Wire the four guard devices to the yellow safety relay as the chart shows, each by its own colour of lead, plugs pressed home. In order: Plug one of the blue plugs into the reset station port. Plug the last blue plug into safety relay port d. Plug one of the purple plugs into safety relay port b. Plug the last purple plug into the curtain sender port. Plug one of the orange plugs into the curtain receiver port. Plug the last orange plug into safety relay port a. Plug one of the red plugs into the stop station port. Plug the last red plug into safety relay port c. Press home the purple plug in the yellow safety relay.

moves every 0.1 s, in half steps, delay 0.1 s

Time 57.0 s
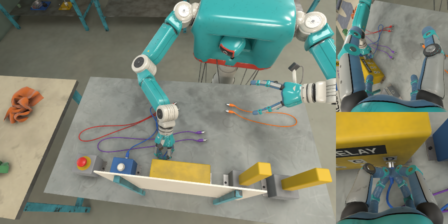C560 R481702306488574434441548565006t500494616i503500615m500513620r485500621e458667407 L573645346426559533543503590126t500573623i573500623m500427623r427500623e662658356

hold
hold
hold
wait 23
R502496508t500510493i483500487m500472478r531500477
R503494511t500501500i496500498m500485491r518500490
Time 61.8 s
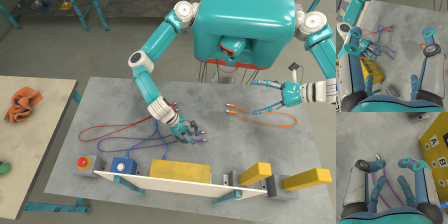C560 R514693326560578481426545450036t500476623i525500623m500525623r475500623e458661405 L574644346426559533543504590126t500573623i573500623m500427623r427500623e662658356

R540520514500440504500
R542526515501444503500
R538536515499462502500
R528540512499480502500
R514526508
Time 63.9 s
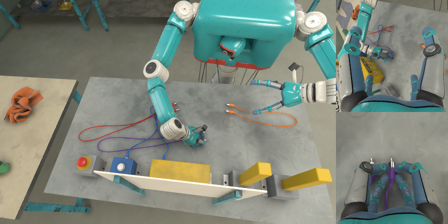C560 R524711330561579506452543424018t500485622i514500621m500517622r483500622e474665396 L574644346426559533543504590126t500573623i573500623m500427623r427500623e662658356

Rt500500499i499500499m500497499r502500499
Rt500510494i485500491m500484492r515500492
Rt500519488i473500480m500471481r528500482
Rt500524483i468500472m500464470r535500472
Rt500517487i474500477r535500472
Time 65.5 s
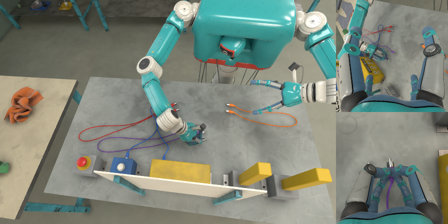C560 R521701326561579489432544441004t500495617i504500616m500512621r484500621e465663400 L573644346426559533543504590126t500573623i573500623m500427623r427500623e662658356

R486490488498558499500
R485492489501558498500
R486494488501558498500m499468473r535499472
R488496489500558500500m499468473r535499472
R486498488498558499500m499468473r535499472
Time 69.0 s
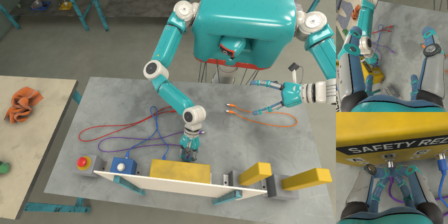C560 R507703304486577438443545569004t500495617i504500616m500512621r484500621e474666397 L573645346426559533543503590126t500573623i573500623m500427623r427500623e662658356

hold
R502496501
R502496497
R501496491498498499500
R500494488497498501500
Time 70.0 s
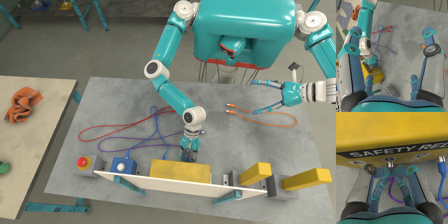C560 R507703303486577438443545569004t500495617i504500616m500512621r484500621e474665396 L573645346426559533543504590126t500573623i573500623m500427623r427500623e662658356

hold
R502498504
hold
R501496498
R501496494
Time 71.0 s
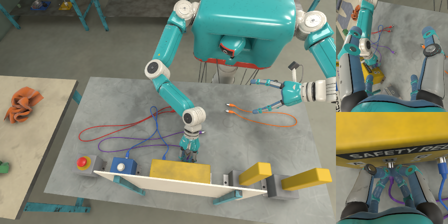C560 R507702302487578439443544569005t500495617i504500616m500513621r484500621e475665396 L574644347426559532543504590126t500573623i573500623m500427623r427500623e662658356

L500500496
hold
hold
hold
R500498496
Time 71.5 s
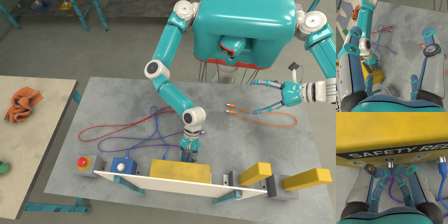C560 R507703302487578439443544569005t500495617i504500616m500513621r484500621e475665396 L574645346426559533543504590126t500573623i573500623m500427623r427500623e662658356

R501498491
R501496487497500501500
R499496481
R499496478496500500500
R499496474
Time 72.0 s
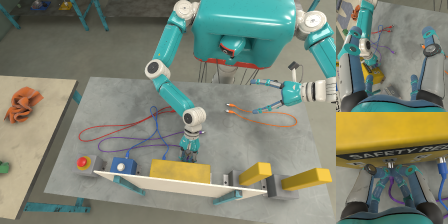C560 R507703302486578439443544569005t500495617i504500616m500513621r484500621e476665395 L574644347426559532543504590126t500573623i573500623m500427623r427500623e662658356

R500500496500500500500r535500473 L500500496
hold
R500502496
hold
hold
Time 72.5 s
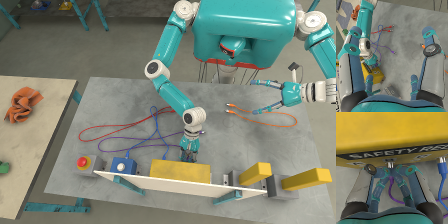C560 R507703302486578439443544569005t500495617i504500616m500513621r484500621e475665396 L574645346426559533543504590126t500573623i573500623m500427623r427500623e662658356

hold
R501500491
R499500486
R499498481498500499500
R499498478
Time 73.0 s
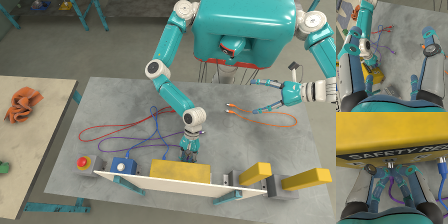C560 R507703302486579440443543570005t500495617i504500616m500513621r484500621e476664395 L574644347426559532543504590126t500573623i573500623m500427623r427500623e662658356

R499498474496500500500
R497498468
R500500496500500500500
R502500501498500499500
hold
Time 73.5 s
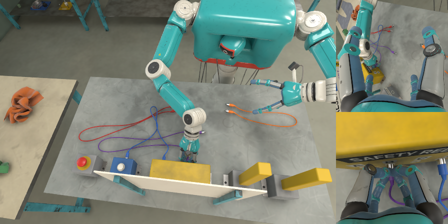C560 R507703302486579440443543570005t500495617i504500616m500513621r484500621e476664395 L574645346426559533543504590126t500573623i573500623m500427623r427500623e662658356

hold
L502498501
hold
hold
hold
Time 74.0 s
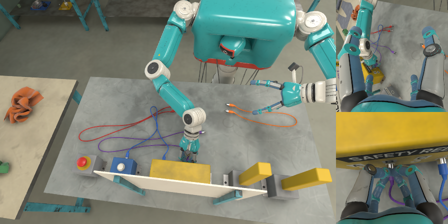C560 R507703302486578439443544569005t500495617i504500616m500513621r484500621e475664395 L574645346426559533543504590126t500573623i573500623m500427623r427500623e662658356

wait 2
R501498503497498501500
R501498505
R503498506
R501496503
hold
L501498503
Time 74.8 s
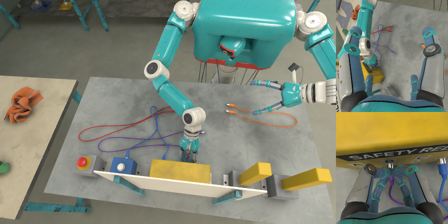C560 R507703302487577438443545568005t500495617i504500616m500513621r484500621e475665396 L574645346426559533543503590126t500573623i573500623m500427623r427500623e662658356

hold
hold
hold
hold
hold
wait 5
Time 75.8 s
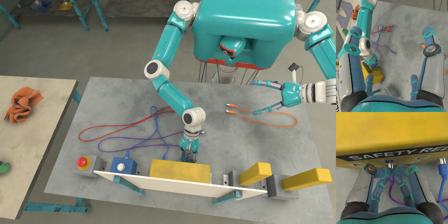C560 R507703302487577438442545568005t500495617i504500616m500513621r484500621e475665396 L574645346426559533543503590126t500573623i573500623m500427623r427500623e662658356

hold
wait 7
R501496505
R502496508503502499500
hold
hold
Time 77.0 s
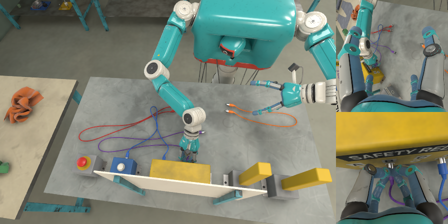C560 R507703302486578439443544569005t500495617i504500616m500513621r484500621e475665396 L574645346426559533543503590126t500573623i573500623m500427623r427500623e662658356

hold
hold
hold
hold
hold
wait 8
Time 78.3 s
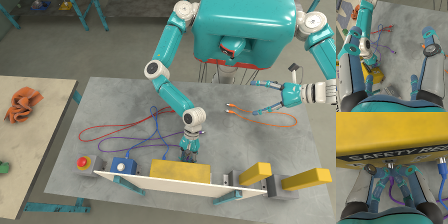C560 R507702302486578439443544569005t500495617i504500616m500513621r484500621e475665396 L574645346426559533543503590126t500573623i573500623m500427623r427500623e662658356

hold
hold
hold
hold
hold
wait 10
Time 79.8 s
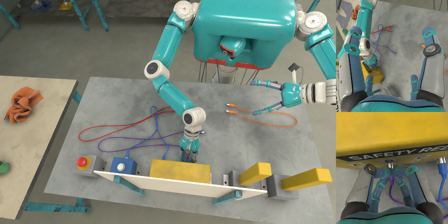C560 R507703302486578439443544569005t500495617i504500616m500513621r484500621e475665396 L574645346426559533543503590126t500573623i573500623m500427623r427500623e662658356

hold
hold
hold
hold
hold
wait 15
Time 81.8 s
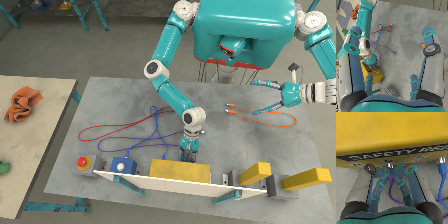C560 R507703302486578439443544569005t500495617i504500616m500513621r484500621e475665396 L574645346426559533543503590126t500573623i573500623m500427623r427500623e662658356

hold
hold
hold
hold
hold
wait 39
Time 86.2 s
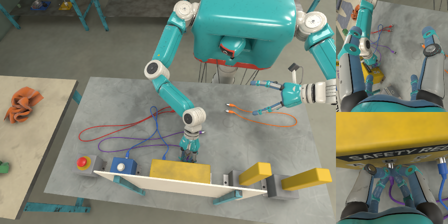C560 R507703302486578439443544569005t500495617i504500616m500513621r484500621e475665396 L574645346426559533543503590126t500573623i573500623m500427623r427500623e662658356

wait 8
R503498511t500512492i480500484m500471477r532500477
R503496511t500501499i494500496m500485490r518500490
R503488515t500487505i512500505m500503500r499500500
R504476521t500485505i517500506m500508502r495500502
R503460527t500484505i519500506m500513502r490500502
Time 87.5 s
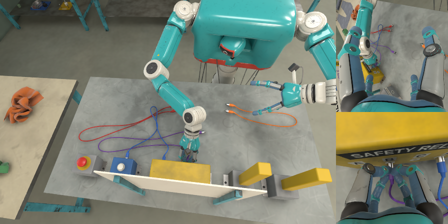C560 R507701303486578439443544569013t500488620i508500619m500514621r483500622e474665396 L574645346426559533543503590126t500573623i573500623m500427623r427500623e662658356

R500448528m500512502
R496454535505498499500t500495501m500506501r494500501
R488464549513494498500r499500500
R473470570521486496500
R460472590528478495500
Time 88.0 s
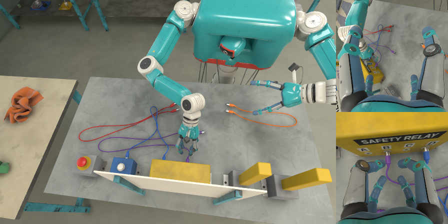C560 R506691314489582443441541570037t500475623i524500623m500525623r475500623e468661398 L574645346426559533543503590126t500573623i573500623m500427623r427500623e662658356

R452476599526470499500
R448480602519464499500
R446486605505462499500
R443486606494462499500
R444488604481464496500e418506635
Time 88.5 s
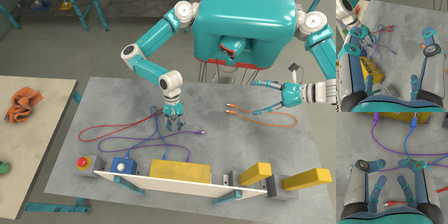C560 R493687340505589455423532555037t500475623i524500623m500525623r475500623e447658415 L574645346426559533543503590126t500573623i573500623m500427623r427500623e662658356

R447490596471468495500e428504652
R458494577472476493500e449494637
R473494554478486494500e469486602
R488496525489494496500
hold
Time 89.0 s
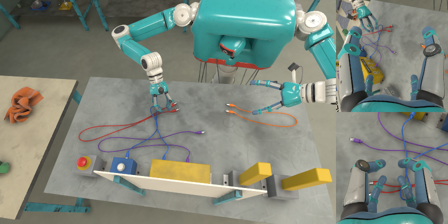C560 R482685360520577439416545529037t500475623i524500623m500525623r475500623e431657449 L574645346426559533543503590126t500573623i573500623m500427623r427500623e662658356

R499496502500500500500
hold
hold
B500500505
R500498500 B500500515
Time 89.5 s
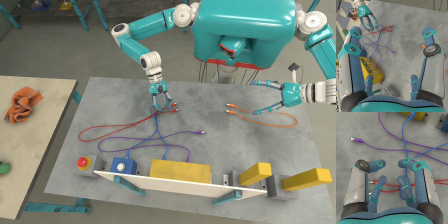C560 R482685360521577439416546528037t500475623i524500623m500525623r475500623e430656451 L574645346426559533543504590126t500573623i573500623m500427623r427500623e662658356

B500500528
R502496501 L502496504 B500501540
L503498502 B500502548
R503498499 B500503556
R503498499 B500505565
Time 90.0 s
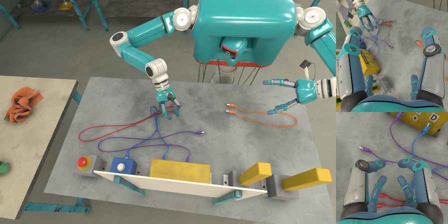C560 R493685349528577442413546518037t500475623i524500623m500525623r475500623e431656436 L587645347423559523531504595126t500573623i573500623m500427623r427500623e672658366

B500507570
L502496501 B500509573
B500512576
B501514578
B501517576
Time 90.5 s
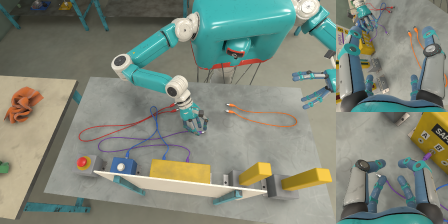C560 R523685330543577452411546493037t500475623i524500623m500525623r475500623e439657398 L613645354420559501504504600126t500573623i573500623m500427623r427500623e689658394

B501520572
B502522571
B503525569
B504527560
B504529548
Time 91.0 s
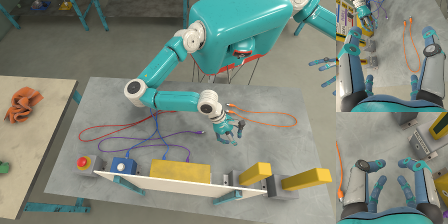C560 R557685320554577466416545469037t500475623i524500623m500525623r475500623e457656362 L637645367422559479477504597126t500573623i573500623m500427623r427500623e700658427

B504531535
B503533526
R499496502 B503534519
B503534512
R498496503 L499496502
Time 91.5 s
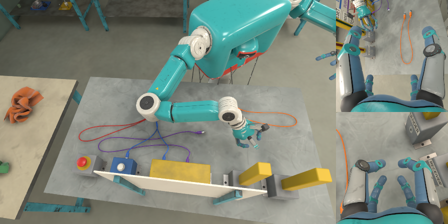C560 R573685317558577473421545459037t500475623i524500623m500525623r475500623e471656344 L647645373425559470465504594126t500573623i573500623m500427623r427500623e702658443

hold
hold
hold
hold
R477488512 B500500500
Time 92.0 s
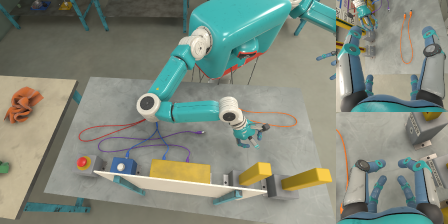C560 R573685317558577472421545460037t500475623i524500623m500525623r475500623e471656344 L647645373425559470466504594126t500573623i573500623m500427623r427500623e702658443

R452480523500496500500
R433478533500490500500
R425482533499484502500
R428486532501480503500
R445490528502480501500e457400558 L501496503
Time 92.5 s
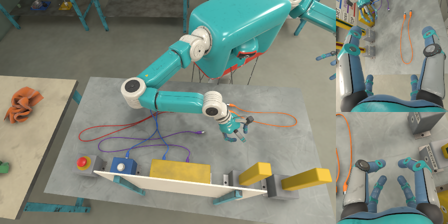C560 R558681324560577477424545453037t500475623i524500623m500525623r475500623e458644354 L647645373425559470466503594126t500573623i573500623m500427623r427500623e702658443

R457496522500482500500e476424546
R467500518500484500500e480474535
R465502517501484503500e474528529
R462500517501484503500
R454504520500482500500
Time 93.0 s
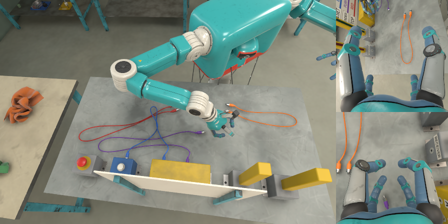C560 R547681329562578487432544442037t500475623i524500623m500525623r475500623e449632366 L647645373425559470466503594126t500573623i573500623m500427623r427500623e702658443

R435520529501472503500
R414542536500464504500
R413568538501466503500
R428584532501474503500
R453578521501486503500
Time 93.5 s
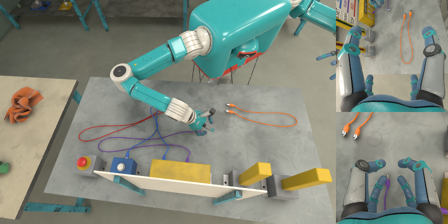C560 R528692338562578503449544426037t500475623i524500623m500525623r475500623e441654381 L647645373425559470466504594126t500573623i573500623m500427623r427500623e702658443

R475558511e495518525
R490530506
hold
hold
hold
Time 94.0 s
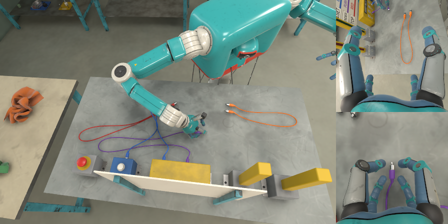C560 R523703340561579506451544424037t500475623i524500623m500525623r475500623e439659388 L647645373425559470466504594126t500573623i573500623m500427623r427500623e702658443

R497508501500498500500 L498498499
R496520500
R498522499498498499500
R500520500 L499496502
R499514502500500500500
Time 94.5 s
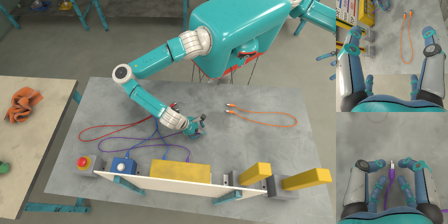C560 R523708340561579506453543423037t500475623i524500623m500525623r475500623e440661388 L647645373425559470466504594126t500573623i573500623m500427623r427500623e702658443

R499510502t500505500i495500500m500496500r505500500
R500506500m500495500
R500504500t500504499i495500499m500496499r504500499
R499502502t500512495i483500492m500484493r515500493
Rt500501500i499500500m500500501r500500501
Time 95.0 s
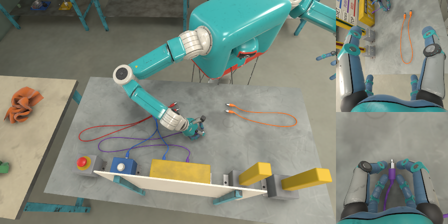C560 R523710340561579506452543423026t500480623i519500623m500519622r481500622e440662388 L647645373425559470466504594126t500573623i573500623m500427623r427500623e702658443

Ri503500501
Rt500499502i503500503m500504502r495500502
R499500502t500503501i498500502r497500501
hold
Rt500502499i497500498m500497499r503500499
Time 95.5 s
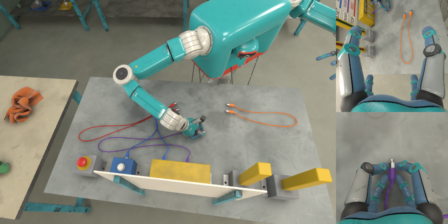C560 R523710340561579506452543423021t500484623i516500623m500518622r482500622e440662388 L647645373425559470465504594126t500573623i573500623m500427623r427500623e702658443

Rt500510494i485500490m500484492r516500492
Rt500518488i475500481m500472483r528500483
Rt500521484i471500476m500467475r533500475
R500498500t500517486i474500478m500466472r535500471
Rt500515488i476500480m500468473
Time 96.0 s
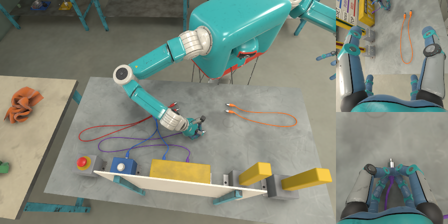C560 R523710340561579506452543423006t500495617i505500616m500514621r484500621e440662388 L647645373425559470465504594126t500573623i573500623m500427623r427500623e702658443

hold
hold
R509474501
R521448496500502500500
R551436483500516500500m500469474
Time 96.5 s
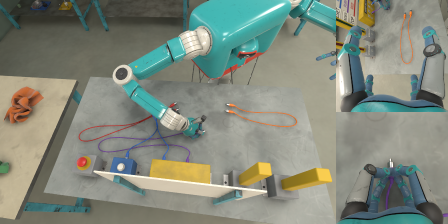C560 R524707340561579507452544424005t500495617i505500616m500513620r484500621e440662387 L647645373425559470465504594126t500573623i573500623m500427623r427500623e702658443

R578438473500530500500
R589450470498542499500
R584466470498552499500
R578478473501556498500r536499471
R576484472501556498500m499469475r536499471e556522424
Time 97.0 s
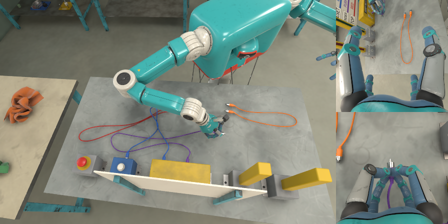C560 R544696332559579485429543444005t500495617i505500616m500513620r484500621e445652371 L647645373425559470465504594126t500573623i573500623m500427623r427500623e702658443

R574488471499558497500m499469475r536499471e571566425
R574490471499558497500m500468473
R574492471499558497500
R574494471499558497500
R573496470499558497500
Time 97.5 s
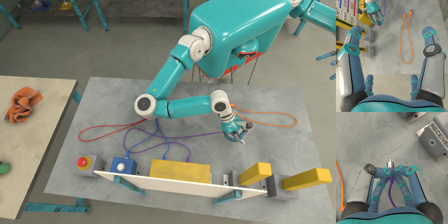C560 R564694323545579458411544487005t500495617i504500616m500513620r484500621e466667351 L647645373425559470465504594126t500573623i573500623m500427623r427500623e702658443

R573498470498556499500
R573502470500556500500e636518456
R574504469500556500500e628490458
R573506466498556499500r535500471e621472466
R574510464498556499500e618466476
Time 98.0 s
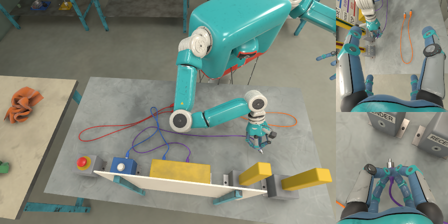C560 R584696314518578440416544533005t500495617i504500616m500513620r484500621e502675338 L647645373425559470465504594126t500573623i573500623m500427623r427500623e702658443

R575516458500554500500e616458484
R573520450500548500500e609454491
R554522450498532499500e576460496
R528522459499514497500e539472497
R510514475e511486497
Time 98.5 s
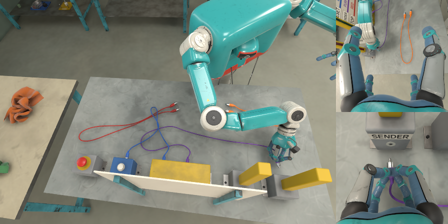C560 R601702301492578437436544562005t500495617i504500616m500513620r484500621e532663333 L647645373425559470465503594126t500573623i573500623m500427623r427500623e702658443

hold
hold
hold
R497498501500500500500
R497496498500502500500
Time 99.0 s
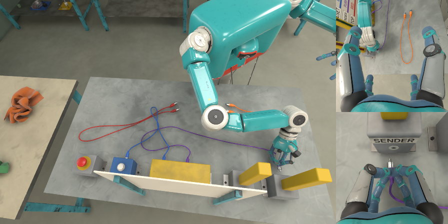C560 R601703299493578437436545562005t500495617i504500616m500513620r484500621e532662333 L647645373425559470465504594126t500573623i573500623m500427623r427500623e702658443

R497496494500504500500e504488498
R497496494500506500500e505482496
R497496494500506500500e505484496
R495496493500506500500e499488497
R495496493500506500500e504486498
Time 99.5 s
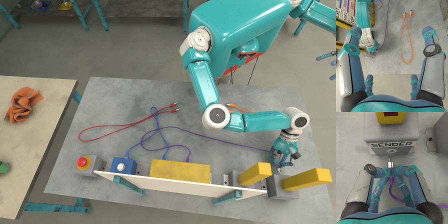C560 R600703297490578438439544565005t500495617i504500616m500513620r484500621e533659332 L647645373425559470465503594126t500573623i573500623m500427623r427500623e702658443

R495496493500506500500e504486498
R496496495500506500500e504486498
R497496494
R498496492
R498498492
